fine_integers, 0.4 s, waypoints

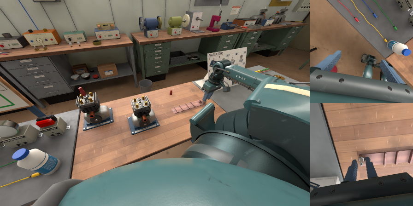R 256 -615 52, 1 0 -100, 20 98 0, 23. L 391 391 259, -1 0 -100, 21 -98 0, 110. Base. Head -40 45. Camera 91 -52 497, 54 -46 -71, -64 -77 0
25621,-61540,5178,3089,31193,43,2332,39056,39093,25887,31241,3282,-108,11000,0,0,0,-6995,7851

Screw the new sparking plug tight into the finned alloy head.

25613,-61532,4978,2930,31140,-39,1732,39061,39094,25895,31241,3282,-108,11000,1,4,0,-6987,7851
